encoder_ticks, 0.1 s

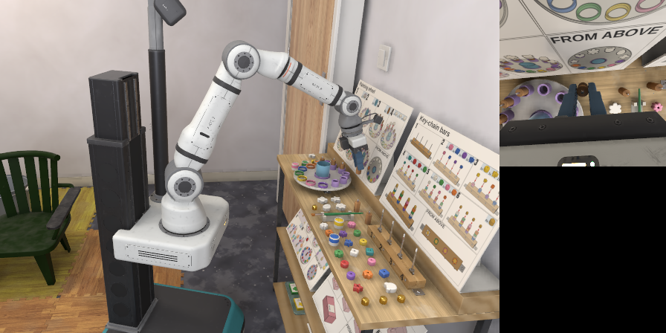R joints -23 19 97 -1 44 6, 624 240 124, 29 9 -95, 30 -95 0, 17. Torso joints 290. Base. Camera 473 -1038 655, -16 90 -41, 98 18 2
1791,2263,3155,2033,2553,2114,17,290,0,0,2048

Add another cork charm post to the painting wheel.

1725,2268,3147,2006,2558,2195,13,290,0,0,2048
